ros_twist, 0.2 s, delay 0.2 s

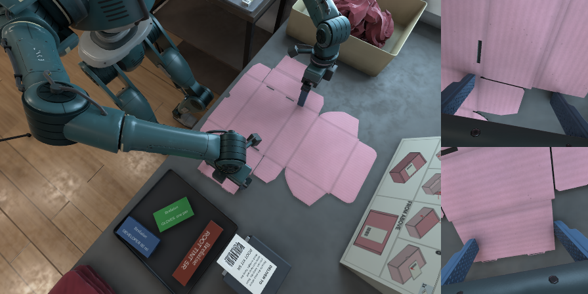R 566 -184 16, -6 0 -100, 100 1 -6, 110. L 620 205 17, 11 -7 -99, -2 100 -7, 110. Base. Camera 665 -313 652, -24 27 -93, 80 60 -3

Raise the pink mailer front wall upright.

right_twist: {linear: {x: -0.093, y: 0.008, z: 0.062}, angular: {x: 0.01, y: -0.03, z: 0.00}}
right_gripper: {position: 0.110}
left_twist: {linear: {x: -0.105, y: -0.025, z: 0.043}, angular: {x: 0.04, y: 0.04, z: -0.05}}
left_gripper: {position: 0.110}
cmd_vel: {linear: {x: 0.000, y: 0.000}, angular: {z: 0.00}}
